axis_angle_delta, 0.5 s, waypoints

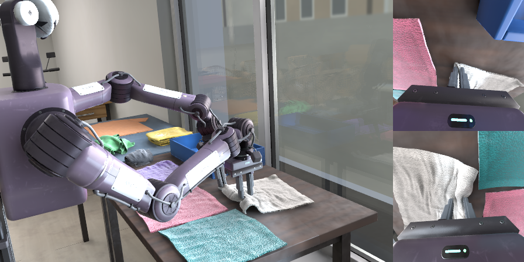R 620 -24 37, 4 0 -100, -100 0 -4, 24. L 618 120 22, 0 -34 -94, 100 0 0, 4. Base. Camera -3 -1002 544, 42 87 -25, 89 -45 -8

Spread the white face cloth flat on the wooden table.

right position: 1.7 -1.3 3.0; rotation: -0.04 -1.00 -0.02 6.6
left position: 0.0 0.0 0.0; rotation: -0.79 -0.42 -0.44 0.1; gripper: 0.2
base: 0.0 0.0 0.0
